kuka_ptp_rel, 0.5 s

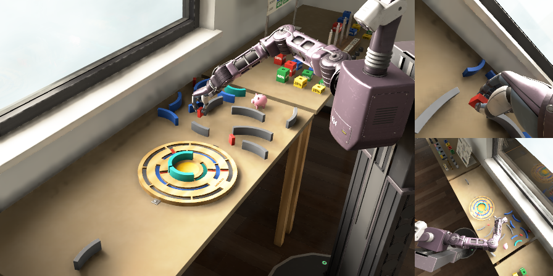R joints 69 86 -100 88 46 -40 77, 413 -550 867, 0 0 -100, 71 -71 0, 10, tips 12 28 104, 20 50 105, 5 50 105, -8 33 54, -16 30 49. Torso joints 694. Base. Camera 798 1035 1847, -21 -80 -56, -97 23 3

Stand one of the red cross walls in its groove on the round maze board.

PTP_REL {A1 3.48, A2 0.39, A3 4.60, A4 5.06, A5 5.59, A6 -1.99, A7 -14.80}
GRIP(0.0)
